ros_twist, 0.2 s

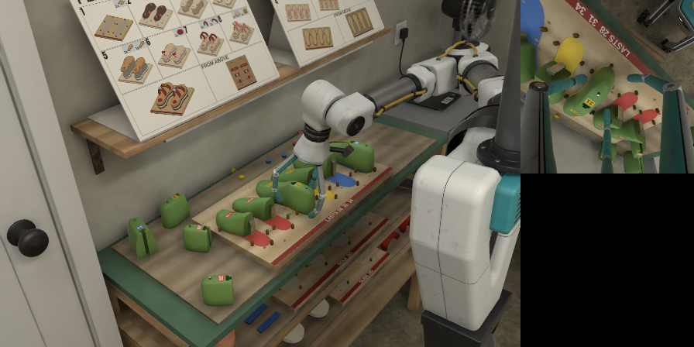R 494 -194 67, 22 1 -98, -18 98 -3, 89, tips 0 -51 200, 44 25 199, -44 25 200. Base. Camera -148 606 785, 59 -61 -53, -74 -67 -5

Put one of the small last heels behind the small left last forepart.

twist: {linear: {x: -0.006, y: -0.053, z: 0.137}, angular: {x: 0.05, y: 0.07, z: -0.35}}
gripper: {position: 0.089}
thumb: {thumb_x: 0.000, thumb_y: 0.007, thumb_z: 0.000}
index: {index_x: -0.008, index_y: -0.001, index_z: 0.001}
middle: {middle_x: 0.006, middle_y: -0.003, middle_z: 0.000}
cmd_vel: {linear: {x: 0.000, y: 0.000}, angular: {z: 0.00}}
